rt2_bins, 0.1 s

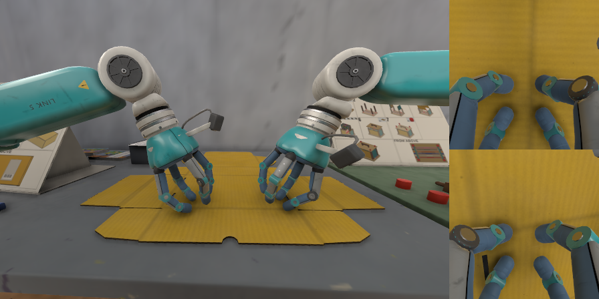R 423 -95 23, 1 41 -91, 70 65 30, 33, tips 0 -24 124, 22 0 123, 0 22 123, -23 0 124. L 420 49 23, 1 -41 -91, -71 -64 28, 33, tips 0 23 123, 22 0 123, 0 -24 124, -25 0 123. Base. Head 0 12. Camera 171 0 161, 98 0 -21, 0 -100 0

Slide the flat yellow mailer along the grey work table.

0 136 122 134 124 124 126 166 128 129 128 128 128 128 128 128 128 129 128 128 137 136 133 134 124 127 177 128 128 128 128 128 128 128 129 127 129 128 128 128 128 128 128 128
